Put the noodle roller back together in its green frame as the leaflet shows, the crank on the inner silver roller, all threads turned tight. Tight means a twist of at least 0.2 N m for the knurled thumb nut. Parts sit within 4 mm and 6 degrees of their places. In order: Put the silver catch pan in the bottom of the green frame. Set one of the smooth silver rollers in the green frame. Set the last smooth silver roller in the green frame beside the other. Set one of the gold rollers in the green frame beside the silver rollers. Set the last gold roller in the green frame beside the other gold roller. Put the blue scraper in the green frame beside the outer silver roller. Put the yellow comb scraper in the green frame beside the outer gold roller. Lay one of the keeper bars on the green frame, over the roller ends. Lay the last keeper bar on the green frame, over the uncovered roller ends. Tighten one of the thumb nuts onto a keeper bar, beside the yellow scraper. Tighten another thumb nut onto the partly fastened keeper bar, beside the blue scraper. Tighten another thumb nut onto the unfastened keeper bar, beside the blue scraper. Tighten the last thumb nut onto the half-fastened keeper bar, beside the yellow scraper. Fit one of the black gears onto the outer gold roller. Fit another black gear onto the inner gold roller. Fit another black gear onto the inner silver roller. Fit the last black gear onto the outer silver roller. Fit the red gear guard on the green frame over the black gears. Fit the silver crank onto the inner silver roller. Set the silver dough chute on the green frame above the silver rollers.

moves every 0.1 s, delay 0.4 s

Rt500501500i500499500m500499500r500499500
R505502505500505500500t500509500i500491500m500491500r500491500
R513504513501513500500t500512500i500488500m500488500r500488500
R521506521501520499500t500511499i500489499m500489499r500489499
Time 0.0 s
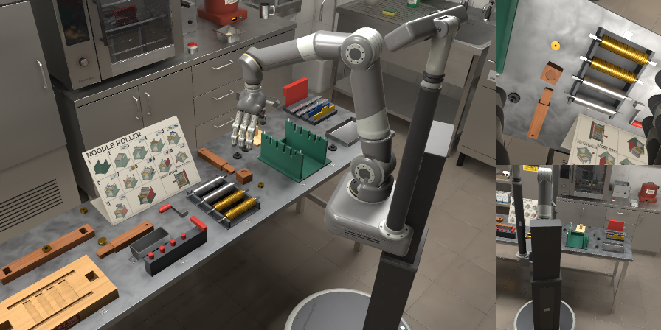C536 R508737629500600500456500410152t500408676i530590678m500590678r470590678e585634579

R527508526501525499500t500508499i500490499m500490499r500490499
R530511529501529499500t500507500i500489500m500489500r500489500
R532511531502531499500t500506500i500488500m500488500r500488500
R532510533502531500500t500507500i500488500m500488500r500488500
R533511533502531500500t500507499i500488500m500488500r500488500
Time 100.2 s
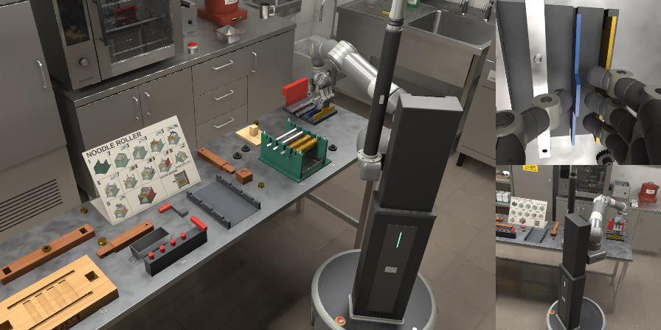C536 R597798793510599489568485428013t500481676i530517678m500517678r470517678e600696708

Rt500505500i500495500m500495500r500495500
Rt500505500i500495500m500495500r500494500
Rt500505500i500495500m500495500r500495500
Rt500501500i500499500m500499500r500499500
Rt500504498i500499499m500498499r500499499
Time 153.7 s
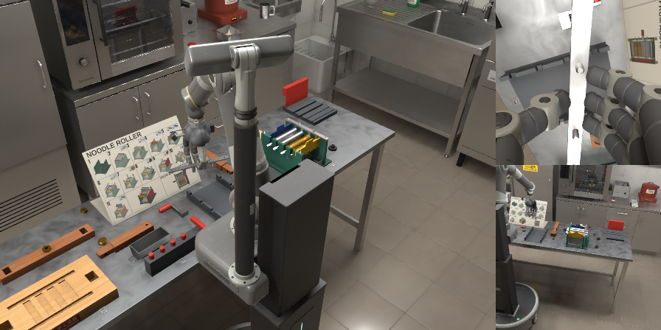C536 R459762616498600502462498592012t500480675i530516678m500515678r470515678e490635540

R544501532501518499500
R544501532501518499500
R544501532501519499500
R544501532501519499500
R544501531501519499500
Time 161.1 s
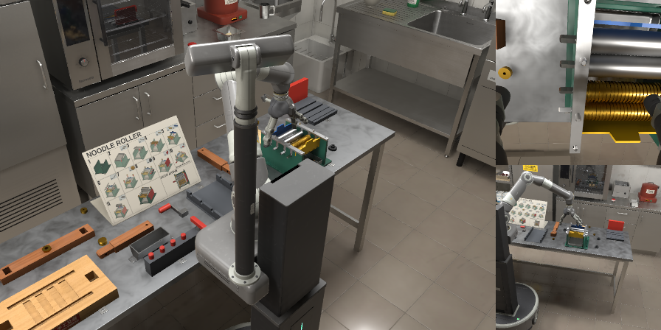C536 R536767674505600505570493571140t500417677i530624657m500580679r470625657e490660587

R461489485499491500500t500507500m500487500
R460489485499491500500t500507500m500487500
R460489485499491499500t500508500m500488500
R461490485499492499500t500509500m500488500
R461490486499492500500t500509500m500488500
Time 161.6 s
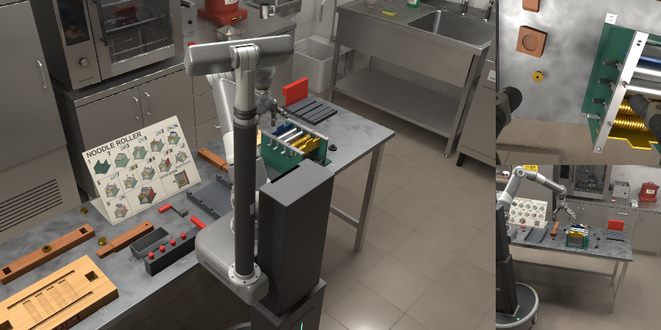C536 R518759667506600505559492581116t500426676i530625657m500566678r470624657e484653577

R461490486499491500500t500510500m500488500
R460489485499491500500t500510500m500488500
R460490484499491500500t500510500m500488500
R460490485499491500500t500510500m500495500
R460489486500491500500t500511500m500495500
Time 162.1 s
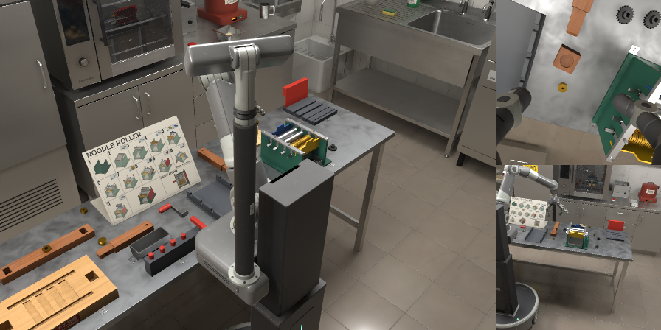C536 R496753659506600506544492589087t500437676i530625657m500547678r470624657e480646564

R461489486500491499500t500511500m500497500
R460489485499491499500t500512500
R460490485499491500500t500512500m500498500
R461490486499491500500t500502499i500500501m500495499
R461490485499491500500t500509498i500495504m500484496r500497502
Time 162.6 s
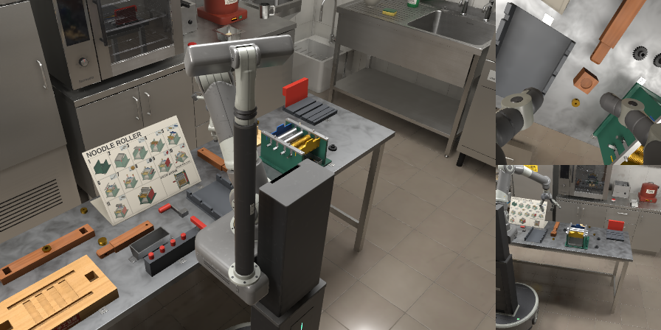C536 R474748650505600507528492596061t500450676i530625657m500534678r470624657e478642554

R460490485500491500500t500502500i500499501m500498500r500500499
R460490485500491500500t500511498i500498502m500490497r500497502
R461489485499491499500t500502500i500505496m500509502r500503498e489502493
R461490486499492499500t500501501e487503494
R460491486500491500500t500498501e489503495
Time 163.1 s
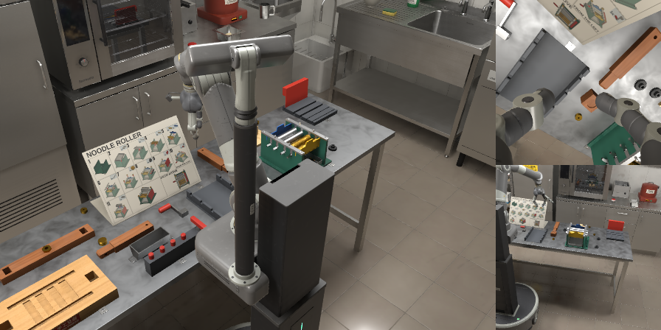C536 R452742642505600507511493599041t500462676i530624657m500527677r470624658e476641548

R461491486500491500500i500503497
R470493488500493500500
R485497494
Ri500503497
hold
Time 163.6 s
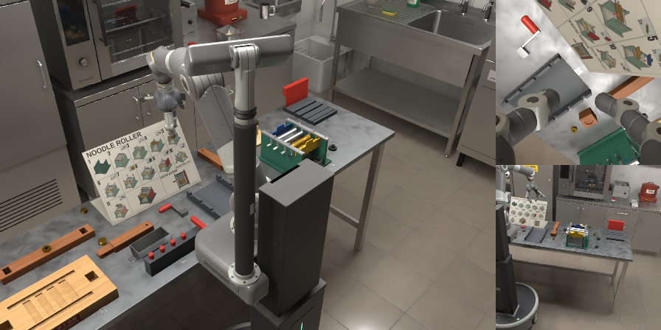C536 R428736633505600508492493599040t500467676i530623659m500530678r470625657e470642544

hold
R483497494499496500500
R466493488499492499500
R459493485500491499500
R459494484500491499500
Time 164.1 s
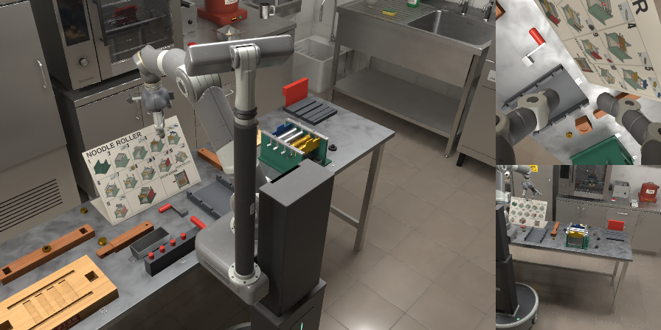C536 R422734631505600508488493599040t500467676i530622659m500531678r470625657e469642543

R461494485500491500500
R461496486500491500500
R460497485500491499500
R460498485500492499500
R460499485500491500500
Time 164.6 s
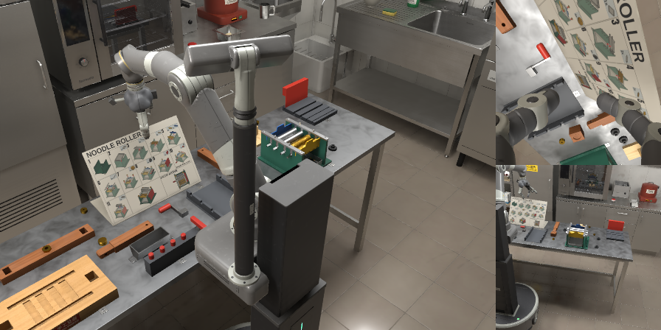C536 R406731625505600508475494597041t500467676i530622659m500531678r470625657e463645543

R461500485500491500500
R461501485500491500500
R460502485500491500500
R461504486500491500500
R461507486499491500500
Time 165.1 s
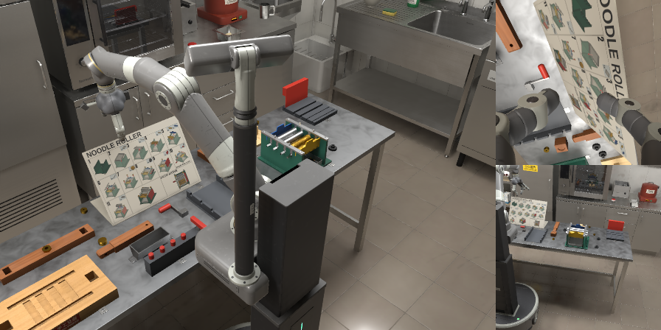C536 R384730616505600509459494591041t500467676i530622659m500531678r470625657e453651544

R463512486499492500500
R465519487500493500500
R470528489500493500500
R475536491500494500500
R481544494500496500500
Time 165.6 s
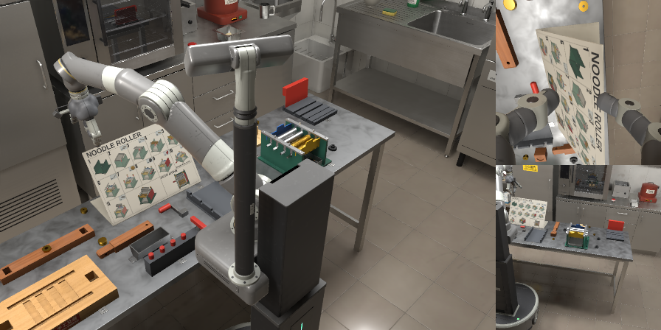C536 R363731608505599509444495583041t500467676i530622659m500531678r470625657e440663546

R486549495500497501500
R491552496500498501500
R494552498500498501500
R495554499
R495554499500499501500
